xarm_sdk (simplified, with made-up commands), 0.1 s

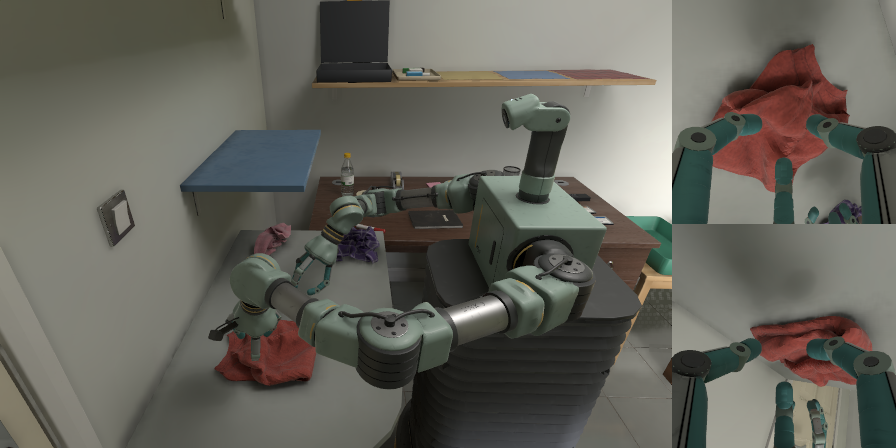R 570 -47 883, 53 36 -77, -54 84 2, 48, tips 0 -32 146, 28 16 146, -28 16 146. L 648 169 890, 19 -27 -94, 94 -23 26, 48, tips 0 32 146, 28 -16 147, -28 -16 146. Base. Camera 416 807 1543, 5 -88 -48, -100 -5 -2
right.set_servo_cartesian([569.9, -47.2, 883.0, 178.7, 39.5, -148.1])
right.set_gripper_position(289)
right.move_thumb(0.0, -32.3, 146.4)
right.move_index(27.6, 16.5, 146.3)
right.move_middle(-27.7, 16.4, 146.2)
left.set_servo_cartesian([647.6, 168.7, 890.4, 164.8, 12.3, 73.2])
left.set_gripper_position(289)
left.move_thumb(0.0, 32.2, 146.4)
left.move_index(27.7, -15.7, 146.9)
left.move_middle(-27.9, -16.4, 146.4)
base.move(0.0, 0.0, 0.0)

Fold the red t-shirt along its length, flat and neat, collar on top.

right.set_servo_cartesian([599.8, -23.2, 878.4, 172.4, 38.3, -161.0])
right.move_thumb(0.0, -32.4, 146.4)
right.move_index(27.6, 16.6, 146.2)
right.move_middle(-27.8, 16.5, 146.1)
left.set_servo_cartesian([654.4, 166.4, 886.9, 166.0, 14.7, 82.5])
left.move_thumb(0.0, 32.9, 146.7)
left.move_index(28.1, -15.8, 147.0)
left.move_middle(-27.6, -16.5, 146.9)
base.move(-0.2, 0.1, 0.0)
